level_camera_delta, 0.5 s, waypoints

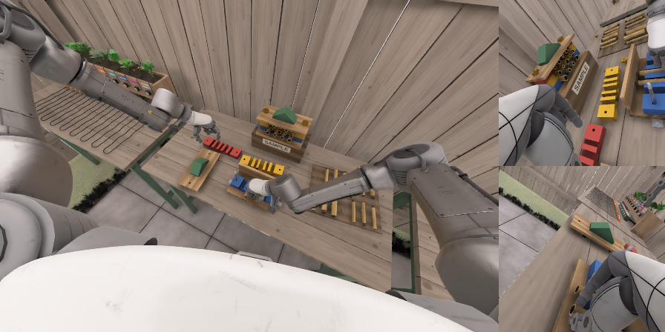R 20 720 304, -5 100 0, -84 -4 54, 3, tips 16 36 134, 17 63 135, 7 49 68, -11 47 60. L -184 566 524, 0 100 0, -95 0 -30, 41, tips 12 -11 134, 16 -91 136, 7 -47 80, -11 -43 71. Base. Camera 770, 0 83 55, 100 0 0

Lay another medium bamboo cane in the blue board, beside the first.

R501500501500500500503t500497500i500502500m500500500r500499500 L500500500500500500501t500500500i500500500m500500500r500500500 B500500500
